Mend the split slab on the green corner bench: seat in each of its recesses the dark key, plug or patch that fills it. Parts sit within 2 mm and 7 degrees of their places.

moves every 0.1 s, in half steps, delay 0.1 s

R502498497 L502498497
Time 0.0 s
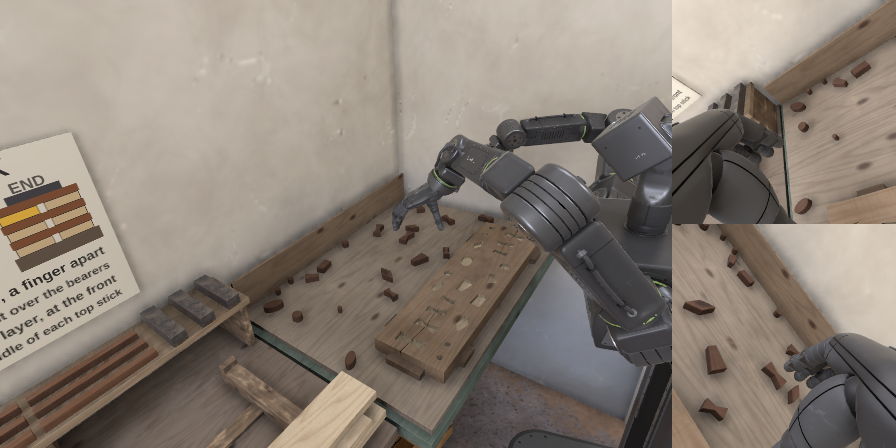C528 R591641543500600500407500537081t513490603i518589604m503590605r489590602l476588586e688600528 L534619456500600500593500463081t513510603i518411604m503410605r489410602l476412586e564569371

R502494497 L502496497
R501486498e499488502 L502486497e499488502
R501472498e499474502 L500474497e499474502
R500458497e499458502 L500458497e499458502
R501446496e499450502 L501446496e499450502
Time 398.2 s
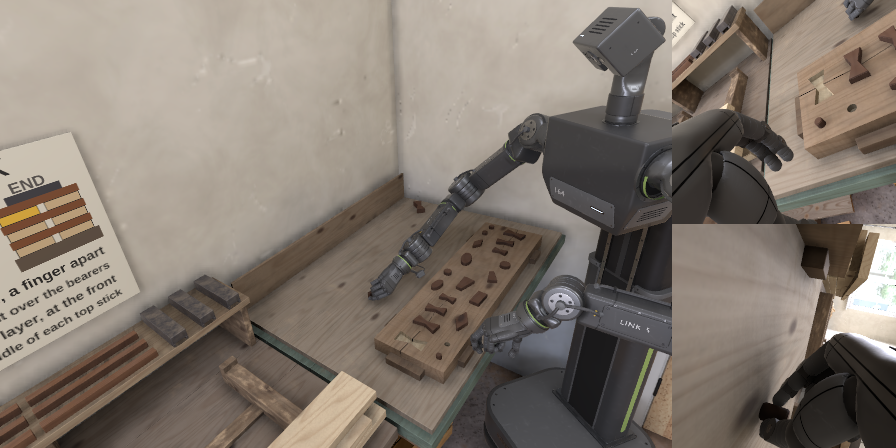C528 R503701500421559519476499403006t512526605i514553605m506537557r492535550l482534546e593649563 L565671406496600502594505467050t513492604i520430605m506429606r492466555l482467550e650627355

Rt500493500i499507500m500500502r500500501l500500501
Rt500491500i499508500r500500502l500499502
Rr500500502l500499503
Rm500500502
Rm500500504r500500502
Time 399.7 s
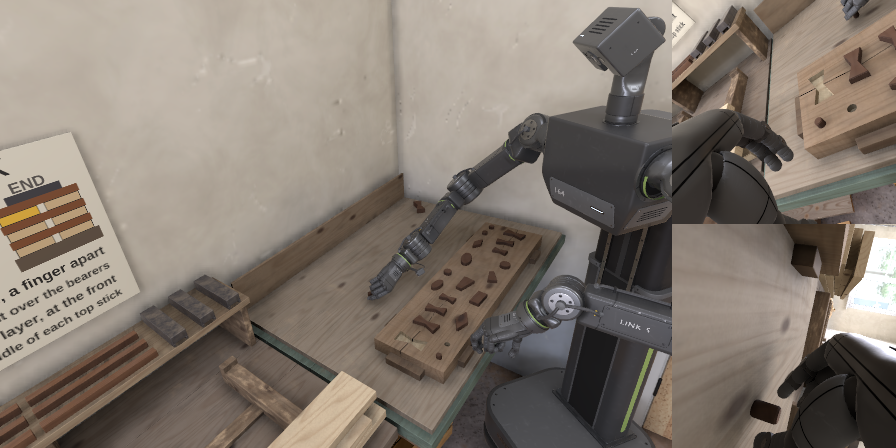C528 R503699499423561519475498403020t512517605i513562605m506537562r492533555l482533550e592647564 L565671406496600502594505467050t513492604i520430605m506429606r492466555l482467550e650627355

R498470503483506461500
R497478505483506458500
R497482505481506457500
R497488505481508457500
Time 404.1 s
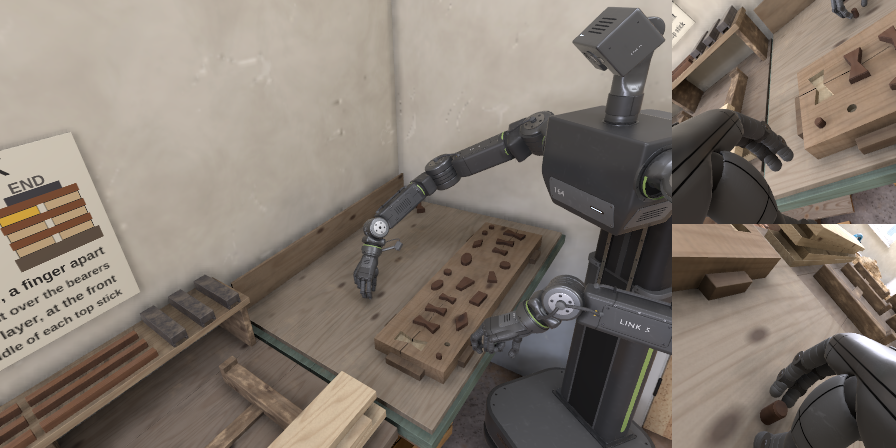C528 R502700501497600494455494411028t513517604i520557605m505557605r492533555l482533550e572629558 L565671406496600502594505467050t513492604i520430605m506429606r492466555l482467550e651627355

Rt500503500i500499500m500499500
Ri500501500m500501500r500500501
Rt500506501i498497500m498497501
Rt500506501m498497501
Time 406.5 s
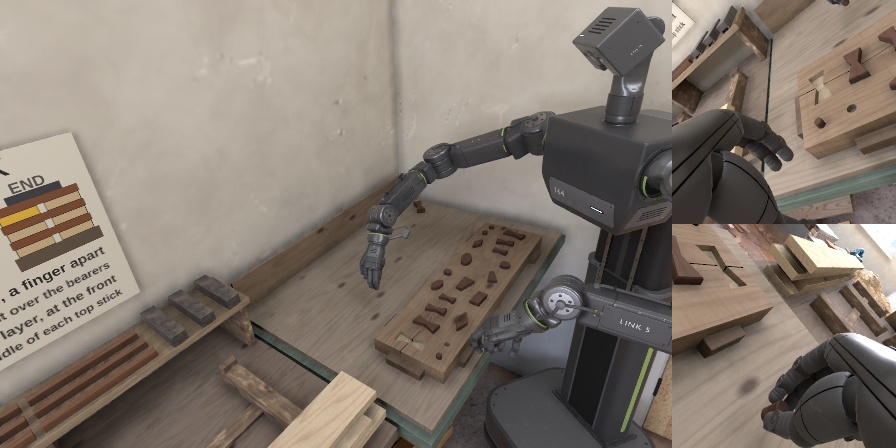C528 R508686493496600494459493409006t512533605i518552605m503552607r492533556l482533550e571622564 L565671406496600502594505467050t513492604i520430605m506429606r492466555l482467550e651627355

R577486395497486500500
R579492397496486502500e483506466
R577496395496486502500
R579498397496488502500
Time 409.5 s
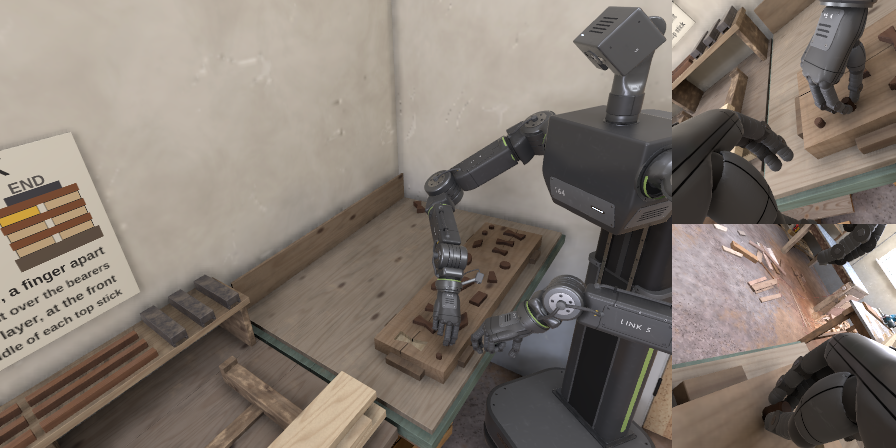C528 R547691437487599493482490402006t511533604i518551605m503553607r492533556l482533550e567634535 L565671406496600502594505467050t513492604i520430605m506429606r492466555l482467550e651627355

hold
hold
R504506501
hold
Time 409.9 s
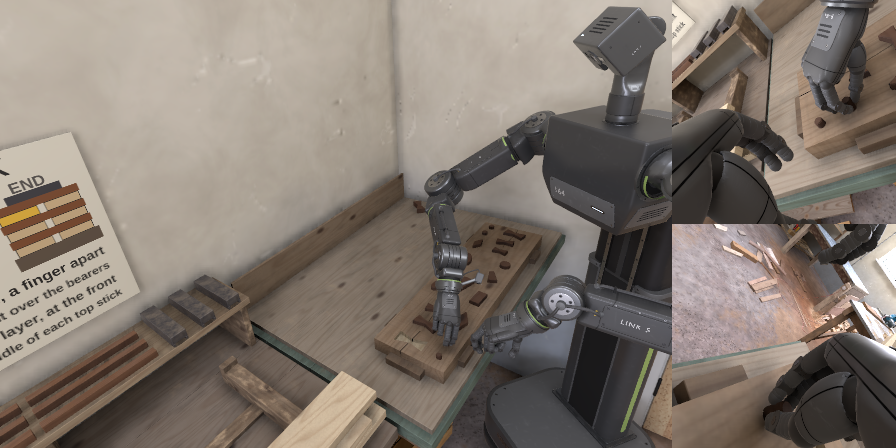C528 R548691437487599493482490402006t511533604i518551605m503553607r492533556l482533550e567634535 L565671406496600502594505467050t513492604i520430605m506429606r492466555l482467550e650627355

hold
R502506501
hold
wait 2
R502500501t500501500i500500501m500496499
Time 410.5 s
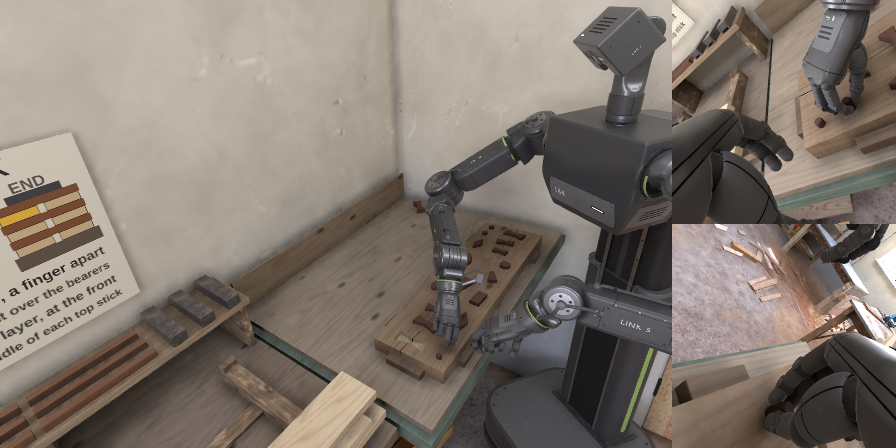C528 R548691437487599493482490402006t511533604i518550605m503553607r492533556l482533550e567635535 L565671406496600502594505467050t513492604i520430605m506429606r492466555l482467550e651627355

R502498501t500501500i500501500m500499500
Rt500499500m500501500
R502496501t500499500i500502500m500502500
R502492501t500498500i500503500m500503500
R502482501t500498500i500503500m500503500
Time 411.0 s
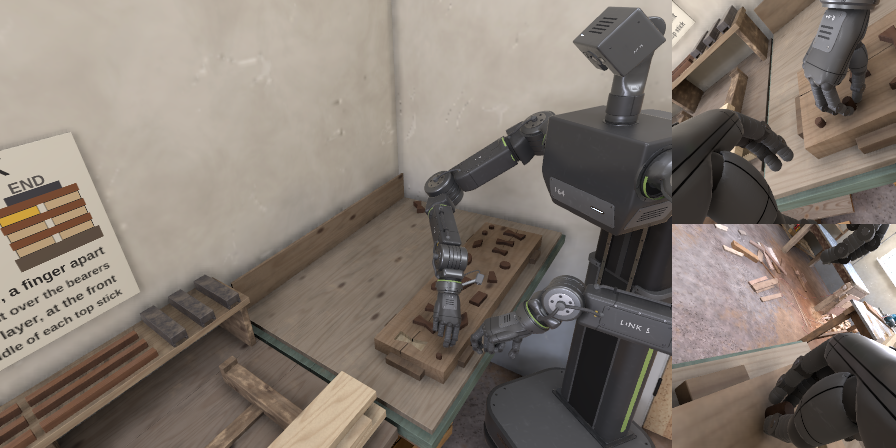C528 R548691437487599493482491402010t511531605i518552605m503555608r492533556l482533550e567635535 L565671406496600502594505467050t513492604i520430605m506429606r492466555l482467550e651627355

R502470501t501489499i500509500m501506498
R500460497t501485499i501514500m501510498
R496466482t501481499i501519500m501514498
R487480466501498498500t501485500i502514500m501511499
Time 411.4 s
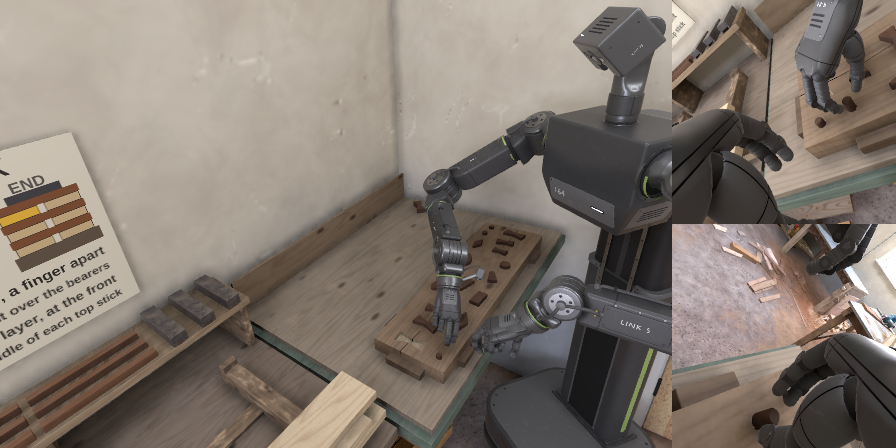C528 R547686436487599493482490402030t512520604i518563605m504562606r492533556l482533550e566633536 L565671406496600502594505467050t513492604i520430605m506429606r492466555l482467550e651627355

R483494456502498487500i501506500
R481500454502498477500i501499500m501502500
R486498468501498478500
R494498484
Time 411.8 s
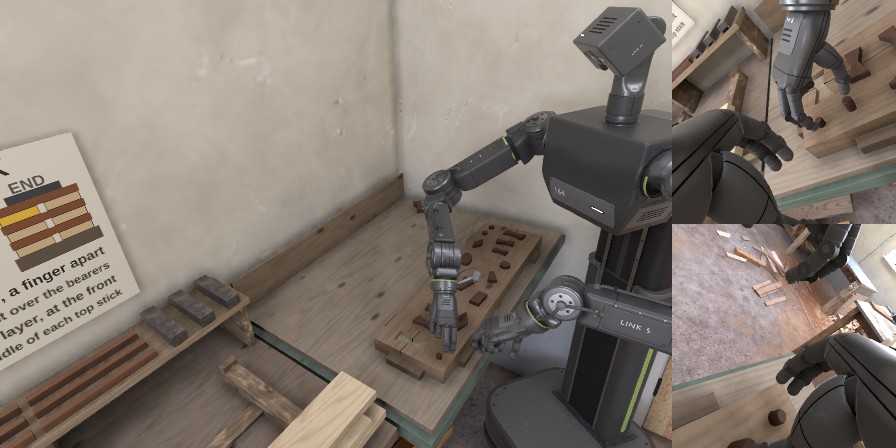C528 R545685429495600494482493402050t512508604i520572605m505571605r492533556l482533550e564631528 L565671406496600502594505467050t513492604i520430605m506429606r492466555l482467550e651627355

R500496497498500496500
R502498501
hold
hold
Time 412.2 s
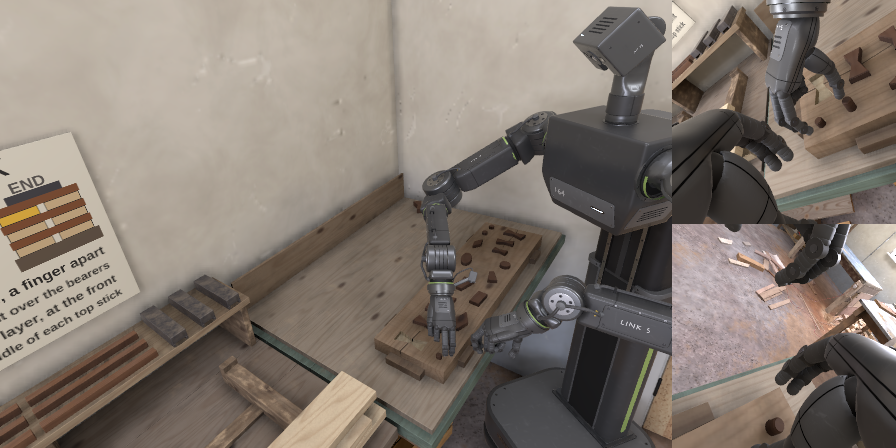C528 R544685428499600493482493402050t512508604i520571605m505571605r492533556l482533550e564630525 L565671406496600502594505467050t513492604i520430605m506429606r492466555l482467550e651627355

R502504501
R503506502499500502500
R503510502
R503510502
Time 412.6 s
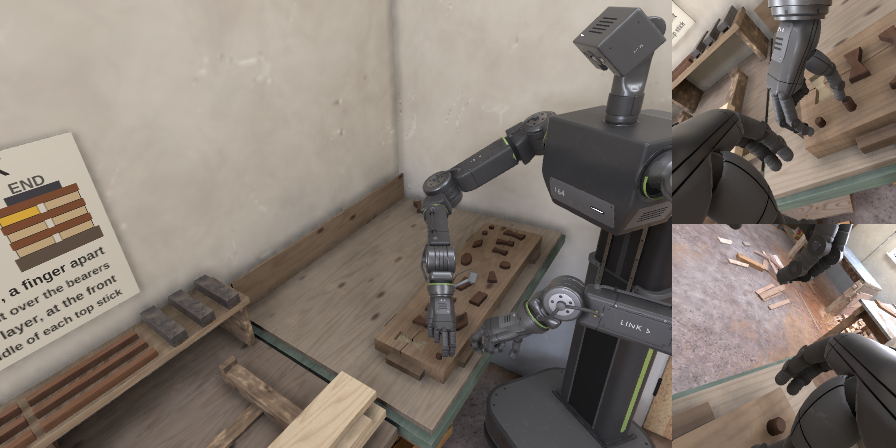C528 R544686427499600493482493402050t512508604i520571605m505571605r492533556l482533550e564630525 L565671406496600502594505467050t513492604i520430605m506429606r492466555l482467550e651627355

R502512501
R502512501
hold
hold
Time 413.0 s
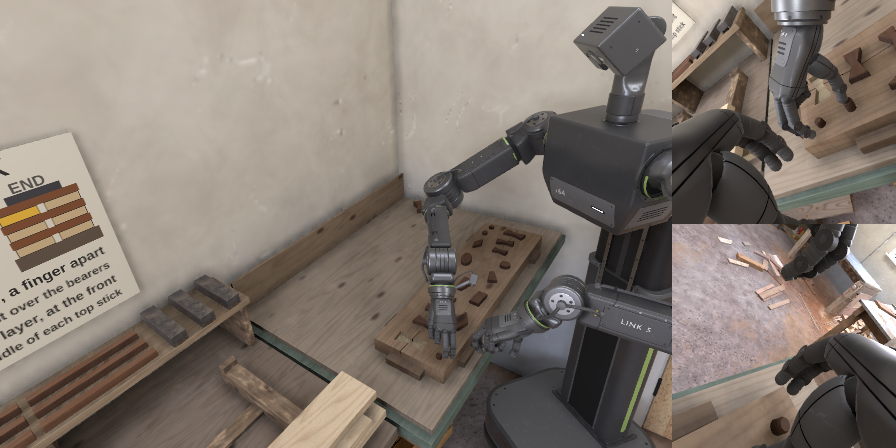C528 R545687427498600493482493402051t513507604i520571605m505571605r492533556l482533550e564631525 L565671406496600502594505467050t513492604i520430605m506429606r492466555l482467550e651627355

hold
R499512504t500502501
R499514504
R499518504t500503501
R500520503
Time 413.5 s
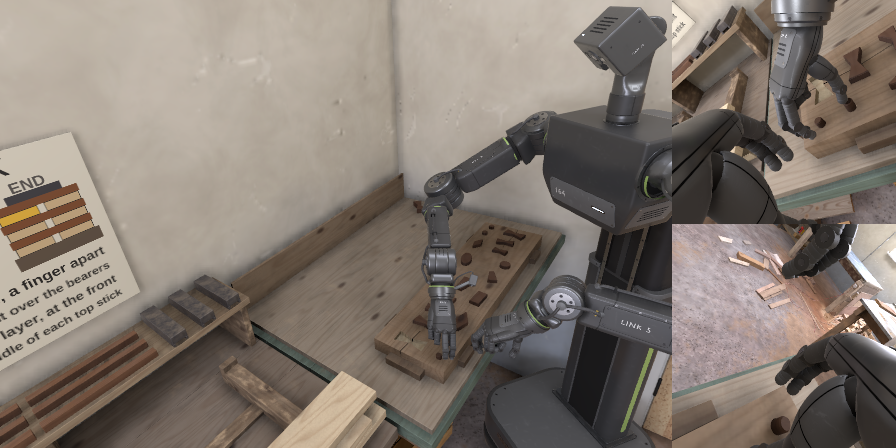C528 R544687427498600493482493402051t513507605i520571605m505571605r492533556l482533550e564631524 L565671406496600502594505467050t513492604i520430605m506429606r492466555l482467550e650627355

R500524503
R500528503
R499526504t499502500
hold
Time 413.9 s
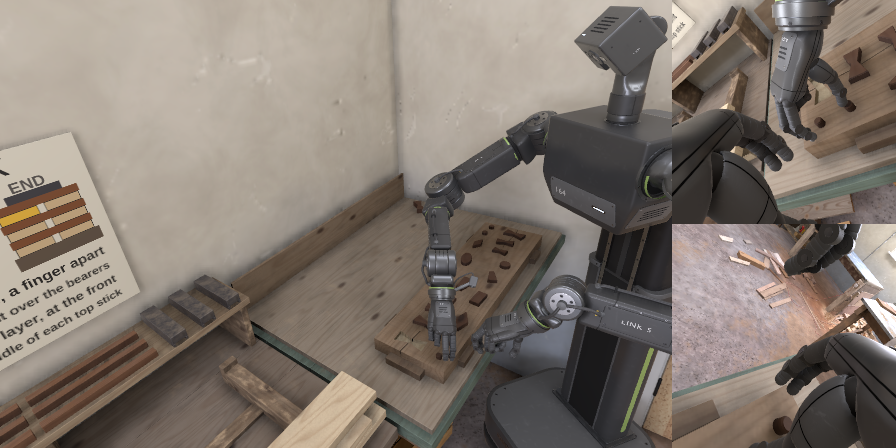C528 R544688427498600494482494402050t513508605i520571605m505571605r492533556l482533550e564631524 L565671406496600502594505467050t513492604i520430605m506429606r492466555l482467550e650627355

hold
Rt499501500
hold
Rt498500500
R500522507
R501524513
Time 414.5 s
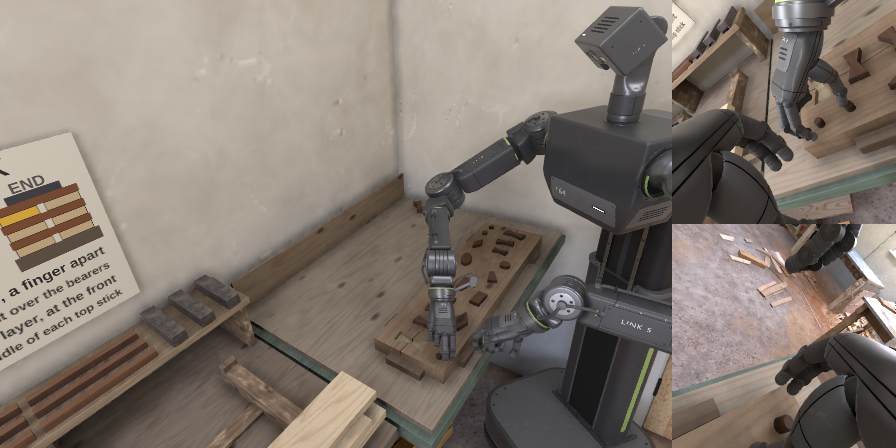C528 R544688427499600494482494402049t513509604i520571605m505571605r492533556l482533550e564631523 L565671406496600502594505467050t513492604i520430605m506429606r492466555l482467550e650627355

R500524514
R498524516
R500524510t497497501
R500524500
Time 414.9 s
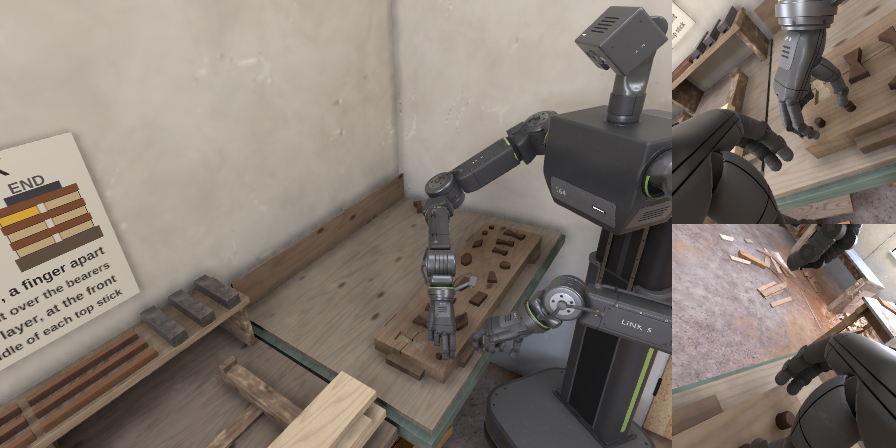C528 R544689428499600494482494402046t514512604i520571605m505571605r492533556l482533550e564632524 L565671406496600502594505467050t513492604i520430605m506429606r492466555l482467550e650627355

R501524491t496493502
R499524487
R500524493t497495501
R500524503t498497500e503506502
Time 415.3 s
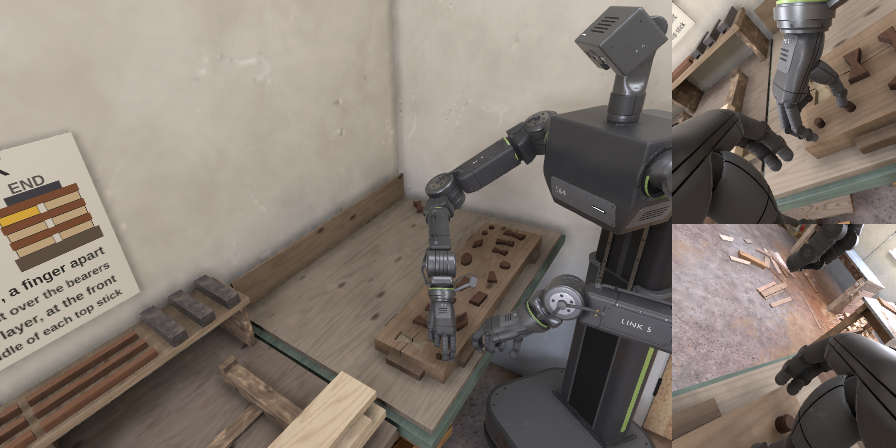C528 R544689427499600494482494402050t512508605i520571605m505571605r492533556l482533550e565632523 L565671406495600502594505467050t513492604i520430605m506429606r492466555l482467550e650627355

hold
R499524512t499501500
Rt500501501
Rt500502501
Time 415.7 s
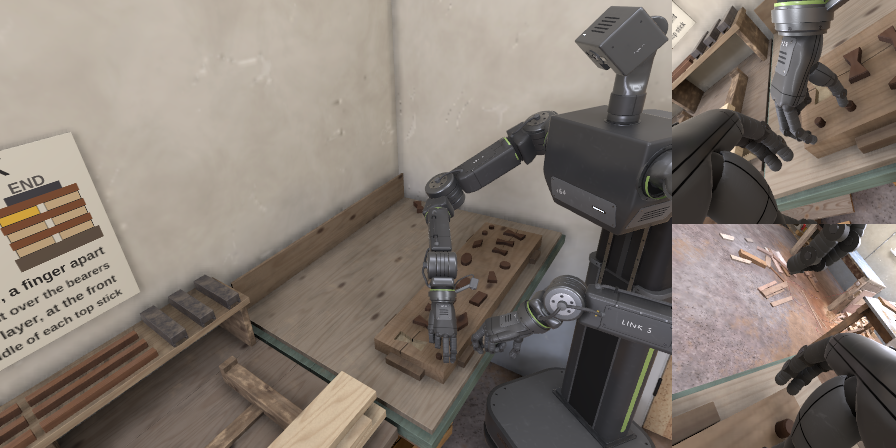C528 R544689426499600495482495402053t511505604i520571605m505571605r492533556l482533550e564631522 L565671406496600502594505467050t513492604i520430605m506429606r492466555l482467550e650627355

hold
Rt500503500
R500520507
R500506507
R499484509t501504500
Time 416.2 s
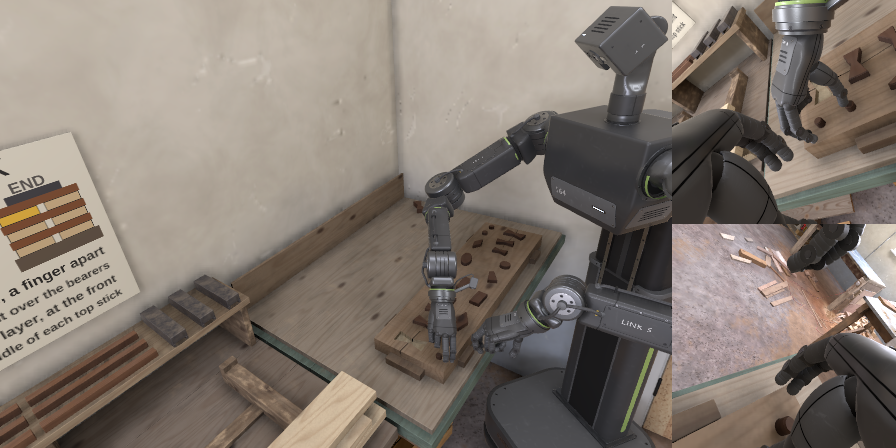C528 R544689427499600495482495402052t512506605i520571605m505571605r492533556l482533550e564631523 L565671406496600502594505467050t513492604i520430605m506429606r492466555l482467550e650627355

R494448523496508502500
R490418542498516506500
R486418571504526508500t500499500
R481440592506530509500
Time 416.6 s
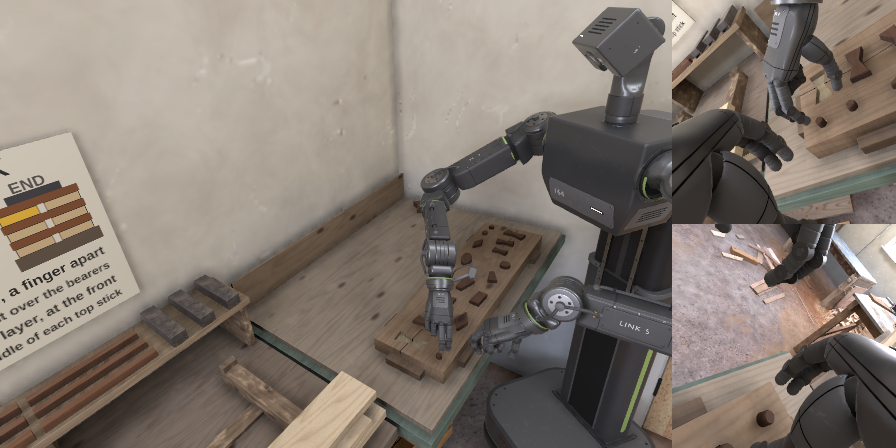C528 R543681431497600494477494403049t513510605i520571605m505571605r492533556l482533550e563629527 L564671405496600502594505467050t513492604i520430605m506429606r492466555l482467550e650627355

R473466603509534509500
R469484608509536509500
R469494608510536507500e514486576
R469498608511536508500
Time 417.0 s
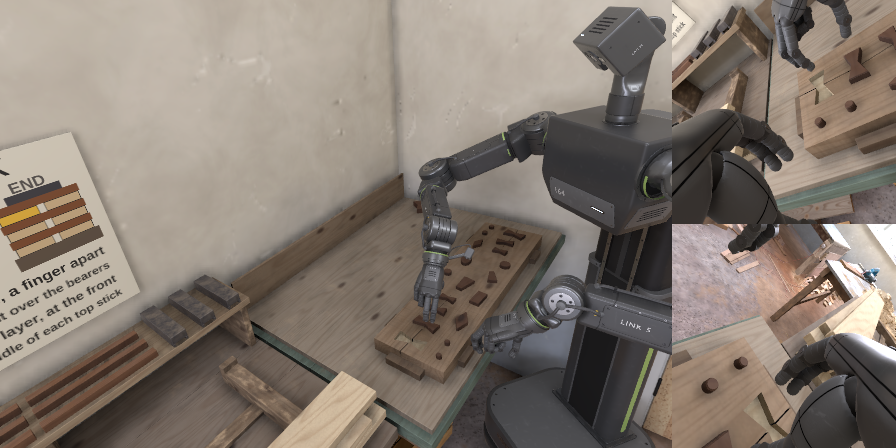C528 R539675446492600499461496408050t512508605i520571605m505571605r492533556l482533550e564626541 L565671406496600502594505467050t513492604i520430605m506429606r492466555l482467550e651627355

R471500610513536507500
R469500608513536507500
R469500608511534505500
R469500606511534505500
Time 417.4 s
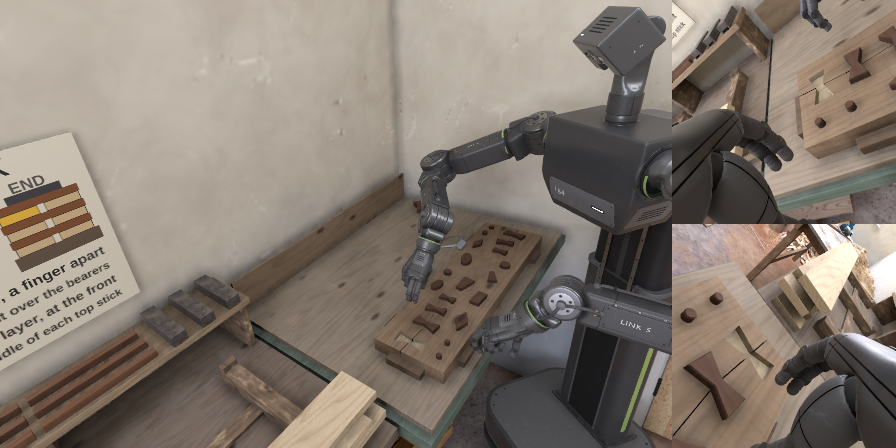C528 R533674466488599509441500420050t512508605i520571605m505571605r492533556l482533550e567624554 L565671406496600502594505467050t513492604i520430605m506429606r492466555l482467550e651627355

R470500607514534505500
R470500607514536505500
R470500607515536503500e519478546
R471498600512534504500
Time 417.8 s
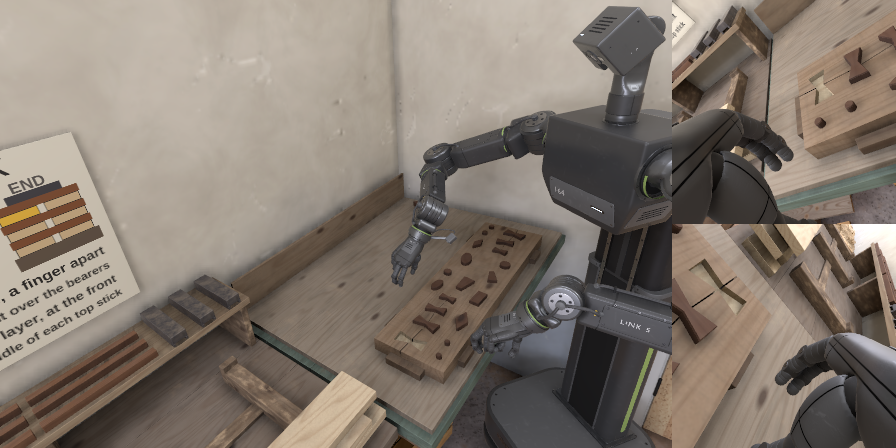C528 R527675485488598518425503433050t512508605i520571605m505571605r492533556l482533550e571622564 L565671406496600502594505467050t513492604i520430605m506429606r492466555l482467550e651627355

R480498572509524501500
R490500537
R499500512
hold
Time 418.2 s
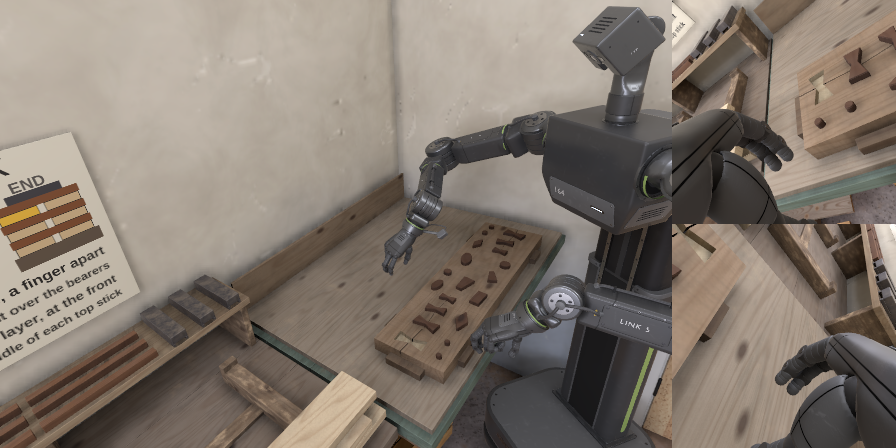C528 R524674496490597524417505444050t512508605i520571605m505571605r492533556l482533550e574619569 L565671406496600502594505467050t513492604i520430605m506429606r492466555l482467550e651627355

hold
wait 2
R500496497
R496490492498498503500e499508494
R489482485495494504500e500514493
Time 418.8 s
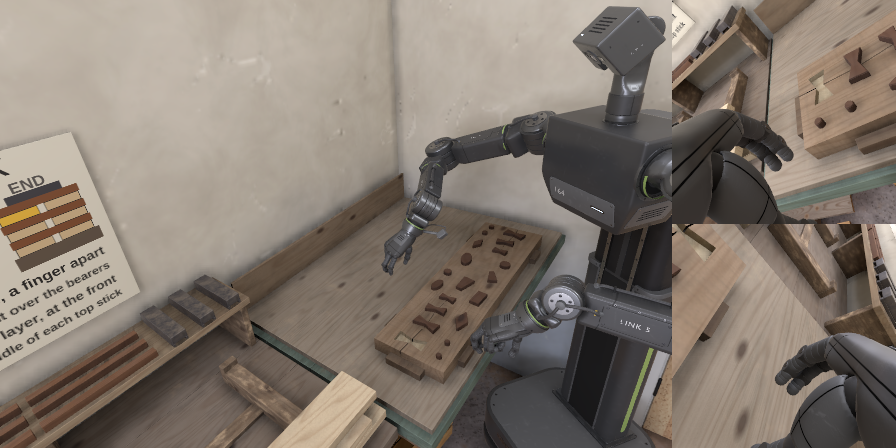C528 R524674496490597524417505444050t512508605i520571605m505571605r492533556l482533550e574619569 L565671406496600502594505467050t513492604i520430605m506429606r492466555l482467550e651627355

R483472478494492505500e503524490
R479464475491492506500e504528488
R473458476489492509500e508536486
R467452481487492511500e512542487
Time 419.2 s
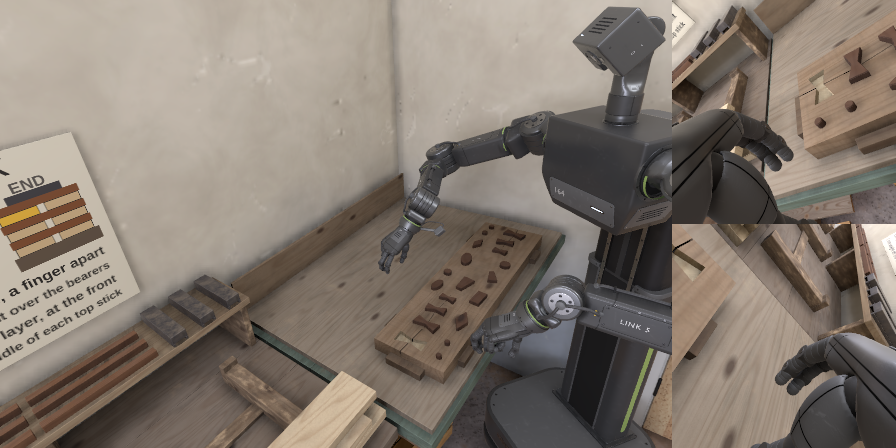C528 R521670492486597520420501440050t512508605i520571605m505571605r492533556l482533550e574622568 L565671406496600502594505467050t513492604i520430605m506429606r492466555l482467550e651627355

R461446489486492512500e516550484
R456444503486494512500e522554483
R450444521485496514500e528558485
R447450546485500514500e537562487
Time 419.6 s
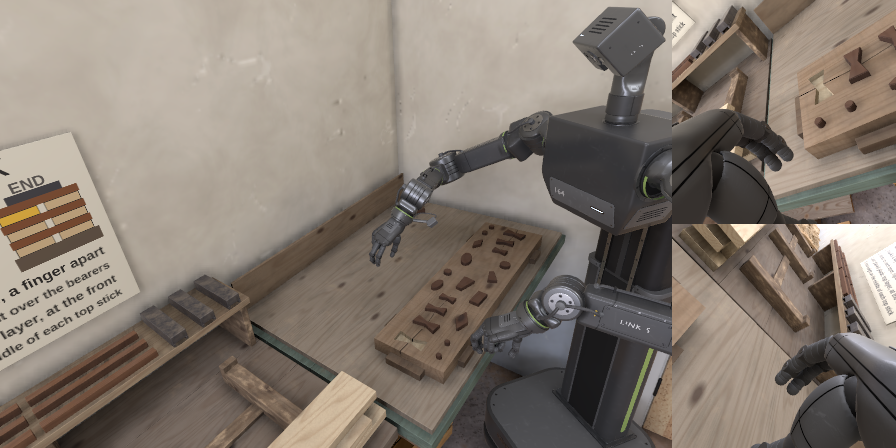C528 R513661490479597511423491437050t512508605i520571605m505571605r492533556l482533550e577629566 L565671406496600502594505467050t513492604i520430605m506429606r492466555l482467550e651627355

R447458575487506515500e544566490
R447470605488512513500e553568491
R454484637492518511500e562568493
R465502669495522511500e571566494
